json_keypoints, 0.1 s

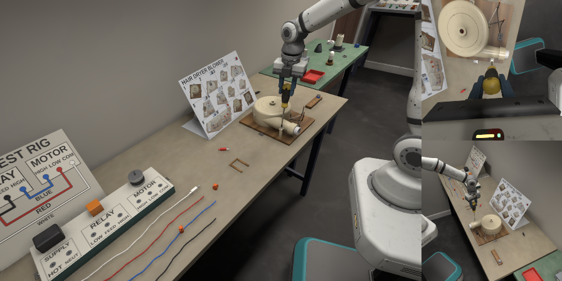R 427 -280 240, 0 0 -100, -98 22 0, 32. Base. Camera 395 580 701, 31 -70 -64, -94 -33 -8
{"arm": {"points": [426.9, -279.9, 359.8, 452.4, -285.8, 239.8, 401.3, -274.6, 239.8]}, "base": [0.0, 0.0, 0.000]}

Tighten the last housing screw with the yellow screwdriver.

{"arm": {"points": [427.0, -279.9, 356.6, 447.2, -284.7, 236.7, 406.7, -275.7, 236.6]}, "base": [0.1, 0.0, 0.000]}
